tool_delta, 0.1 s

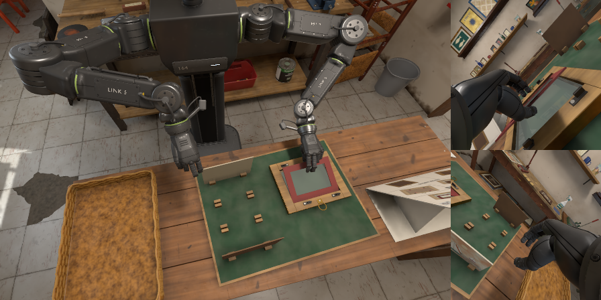R -90 572 276, 1 100 -4, 34 -4 -94, 32, tips 13 17 105, 20 61 106, 5 61 105, -9 34 56, -18 33 50. L 291 734 347, 12 86 -50, -6 51 86, 29, tips 13 -19 104, 20 -61 105, 5 -60 105, -9 -34 51, -18 -33 47. Base. Camera 808, 0 87 49, 100 1 0

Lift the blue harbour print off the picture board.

R542493525498501503484t500508498i500496499m500496499r500500499l501500499 L502514507496500500502t500501500i500499500m500499500r500500504l500500502 B500500500
